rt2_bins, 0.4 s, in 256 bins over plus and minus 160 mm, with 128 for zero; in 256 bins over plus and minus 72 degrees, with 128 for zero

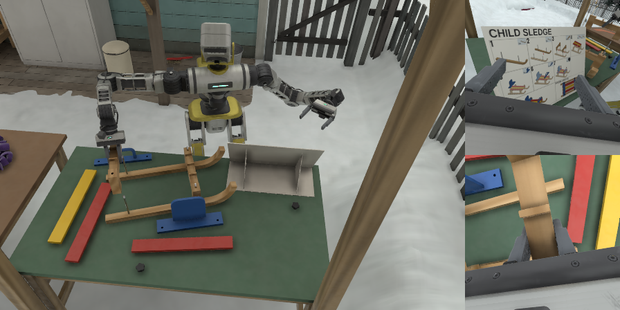R 400 -498 231, 45 1 -89, 3 -100 0, 34. L 317 404 264, 59 -78 -19, -80 -60 -3, 110. Base. Camera 1550 -228 1318, -70 15 -69, 18 98 2

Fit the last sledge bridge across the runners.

0 137 141 130 128 128 130 254 128 128 128 128 128 128 0 128 128 128
